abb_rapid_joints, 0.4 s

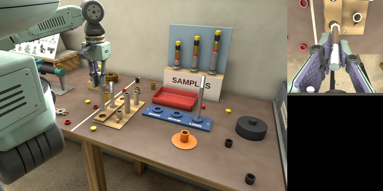R joints -78 105 70 114 68 102 138, 615 126 930, 0 0 -100, 1 -100 0, 14. Torso joints 571. Base. Camera 66 -329 1236, 79 39 -47, 44 -90 -1
MoveAbsJ [-78.0,104.5,70.0,114.3,68.0,101.5,138.4], vmax, fine, tool0;
g_MoveTo 13.9;
Set_torso [571.4];
Set_base [0.0,0.0,0.0];

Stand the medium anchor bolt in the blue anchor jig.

MoveAbsJ [-65.6,111.2,70.1,106.2,63.5,101.9,132.4], vmax, fine, tool0;
g_MoveTo 0.0;
Set_torso [572.3];
